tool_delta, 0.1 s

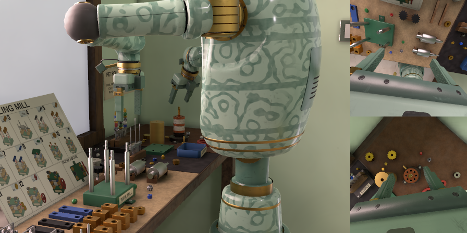R 19 319 2041, -29 87 40, 81 0 59, 69. L -134 270 1459, -1 100 0, 35 1 93, 110. Base. Camera 491, 0 19 98, 100 -1 0

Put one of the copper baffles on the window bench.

R498500503500500500500 B500500500
